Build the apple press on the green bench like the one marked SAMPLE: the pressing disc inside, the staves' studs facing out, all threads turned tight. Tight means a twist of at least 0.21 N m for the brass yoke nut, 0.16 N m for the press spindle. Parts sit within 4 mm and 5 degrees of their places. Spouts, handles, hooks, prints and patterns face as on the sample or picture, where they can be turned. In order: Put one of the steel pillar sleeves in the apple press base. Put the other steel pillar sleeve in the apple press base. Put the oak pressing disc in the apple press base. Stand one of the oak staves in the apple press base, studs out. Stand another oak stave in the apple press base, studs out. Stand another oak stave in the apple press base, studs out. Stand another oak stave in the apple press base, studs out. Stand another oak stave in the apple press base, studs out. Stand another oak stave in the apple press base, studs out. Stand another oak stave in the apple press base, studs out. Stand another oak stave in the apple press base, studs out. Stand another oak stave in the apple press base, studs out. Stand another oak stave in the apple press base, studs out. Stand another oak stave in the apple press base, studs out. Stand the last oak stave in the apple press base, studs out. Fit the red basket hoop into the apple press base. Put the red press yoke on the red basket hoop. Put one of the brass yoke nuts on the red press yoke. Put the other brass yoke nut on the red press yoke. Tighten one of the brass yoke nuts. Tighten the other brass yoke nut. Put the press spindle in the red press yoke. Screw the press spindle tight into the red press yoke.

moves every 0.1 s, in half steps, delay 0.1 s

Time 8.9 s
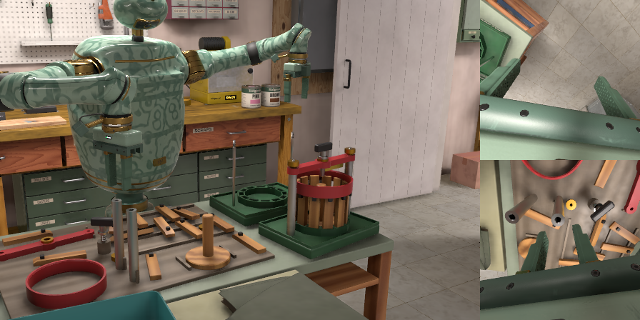C515 R433592529500600500419500559037e363543549 L550570712500600500559500581110e514534772

R495522491
R495530491500498500500
R496536493500498500500
R496538496
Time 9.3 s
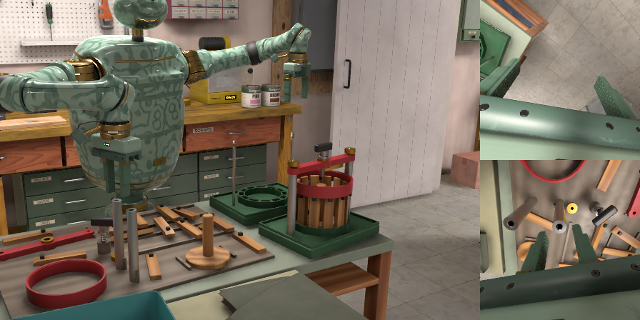C515 R432597527500600500419500558037e363544549 L550570712500600500559500581110e514534772

R497538497
R499534499
R499530501
R499522501
